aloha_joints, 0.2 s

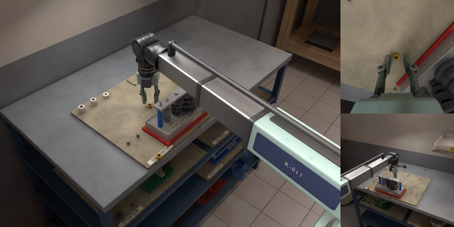R joints 8 91 162 162 -3 -91 -134, 825 -120 49, 0 -5 -100, -81 -58 3, 32. Torso joints 614. Base. Camera 125 540 826, 50 -55 -66, -73 -68 1
[0.140, 1.587, 0.162, 0.162, -0.047, -1.581, -2.331, 0.33, 0.614, 0.000, 0.000, 0.000]

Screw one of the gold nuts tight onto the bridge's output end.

[0.139, 1.565, 0.162, 0.162, -0.047, -1.559, -2.329, 0.33, 0.614, 0.000, 0.000, 0.000]
